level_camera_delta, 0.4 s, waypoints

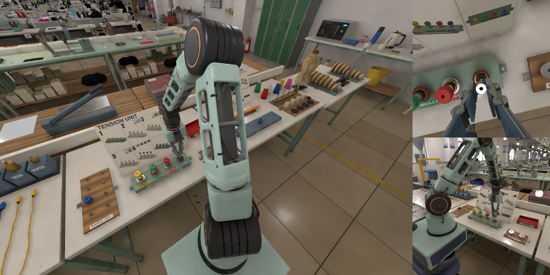R -150 616 499, -1 100 1, 83 0 55, 18. Base. Camera 725, 0 71 70, 100 0 0

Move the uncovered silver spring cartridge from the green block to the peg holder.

R468459476500500500497 B500500500
